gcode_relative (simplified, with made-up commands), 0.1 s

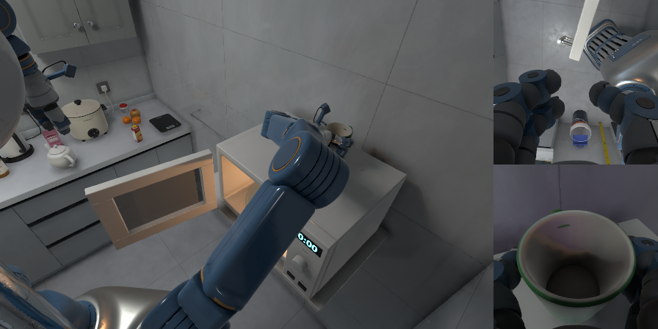R 560 -507 1413, 34 -87 -35, -93 -37 0, 71, tips 0 -48 116, 15 46 117, -16 46 117. L 349 175 1553, 9 -6 -99, -57 -82 0, 23, tips 0 24 116, 15 -22 117, -15 -22 117. Camera -121 -284 1866, 76 5 -65, 8 -100 1

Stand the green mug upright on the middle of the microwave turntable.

T1 G91 G1 X0.5 Y-0.2 Z5.6 A0.0 B0.0 C0.0 S55.3
T2 G91 G1 X0.0 Y0.0 Z0.0 A0.0 B0.0 C0.0 S23.9
